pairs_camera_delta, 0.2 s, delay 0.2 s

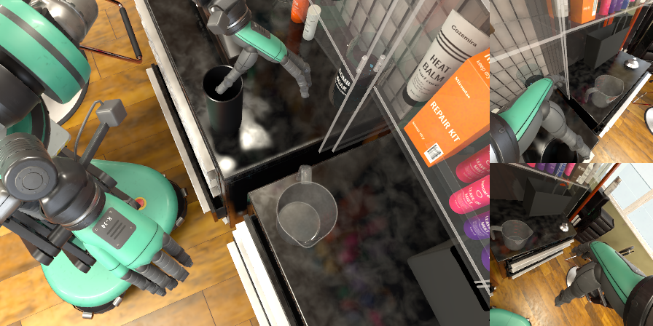R -130 107 640, -1 29 96, 81 57 -17, 96, tips 15 -12 123, 21 106 124, 4 106 125, -13 107 122, -28 104 102. L 33 -126 848, -6 77 63, -100 -2 -7, 96, tips 15 30 112, 21 -124 112, 4 -124 113, -13 -125 109, -29 -121 89. Camera 1030, 1 -29 -96

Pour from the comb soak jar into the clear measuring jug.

R: position x=+0 y=+0 z=+0 | L: position x=+13 y=-12 z=+17 rotation rx=-7.7 ry=-5.3 rz=-13.7 thumb thumb_x=+0 thumb_y=+0 thumb_z=+0 index index_x=+0 index_y=+0 index_z=+0 middle middle_x=+0 middle_y=+1 middle_z=+0 ring ring_x=+0 ring_y=+0 ring_z=+0 little little_x=+0 little_y=+0 little_z=+0
